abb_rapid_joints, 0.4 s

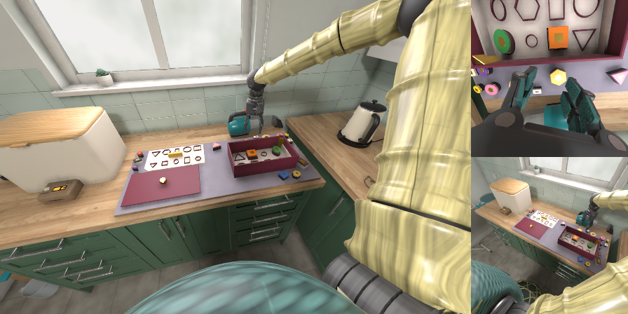R joints 142 34 19 97 -46 -59 52, 764 -363 139, -1 -1 -100, 48 88 -1, 55. Torso joints 637. Base. Head -20 42. Camera 129 -29 581, 69 -26 -67, -35 -94 0
MoveAbsJ [142.2,34.0,18.6,97.4,-46.2,-59.3,51.8], vmax, fine, tool0;
g_MoveTo 55.0;
Set_torso [636.5];
Set_base [0.0,0.0,0.0];
Set_head [-20.3,42.2];

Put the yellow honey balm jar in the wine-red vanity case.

MoveAbsJ [139.3,31.5,19.4,95.3,-44.6,-57.0,56.2], vmax, fine, tool0;
Set_torso [637.5];
Set_base [0.1,0.0,0.0];
